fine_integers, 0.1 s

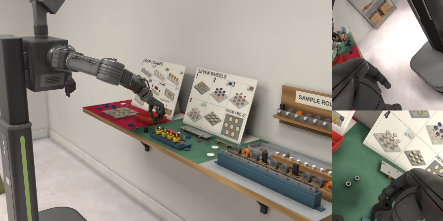R 457 -366 82, 0 1 -100, 95 -30 0, 14, tips 12 24 105, 21 50 106, 5 51 106, -8 36 48, -18 35 43. L 312 357 78, 0 0 -100, 14 99 0, 18, tips 13 -18 104, 13 -61 106, 6 -37 62, -8 -34 55, -18 -33 50. Base. Camera -619 -1915 640, 57 78 -27, 81 -59 1
45715,-36632,8195,-25328,-18513,-88,1420,1228,2363,10466,2088,4951,10631,481,5134,10554,-820,3604,4777,-1836,3522,4322,31202,35657,7797,-2245,-31316,-15,1808,1269,-1810,10434,1262,-6077,10561,564,-3678,6225,-809,-3372,5516,-1755,-3290,5022,0,0,0

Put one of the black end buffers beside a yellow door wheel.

45546,-40539,8741,-27080,-15897,50,36,1362,3417,10168,1929,4259,10417,469,4729,10407,-824,3610,4767,-1815,3527,4315,31220,35653,7793,-2243,-31326,-65,1780,1288,-1791,10456,1246,-6047,10543,563,-3684,6241,-814,-3391,5440,-1736,-3290,5038,-10,-4,4
